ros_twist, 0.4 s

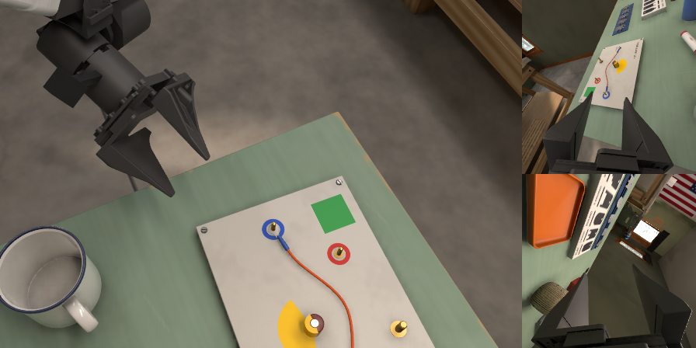R 269 -299 928, 95 3 -30, 21 68 70, 75. L 355 347 915, 54 -73 -42, -77 -23 -59, 52. Camera 349 83 1365, 16 46 -87, 96 -29 2

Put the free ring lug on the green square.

right_twist: {linear: {x: 0.000, y: 0.000, z: 0.000}, angular: {x: 0.00, y: 0.00, z: 0.00}}
right_gripper: {position: 0.075}
left_twist: {linear: {x: 0.085, y: -0.057, z: -0.037}, angular: {x: 0.90, y: -1.01, z: -1.01}}
left_gripper: {position: 0.043}
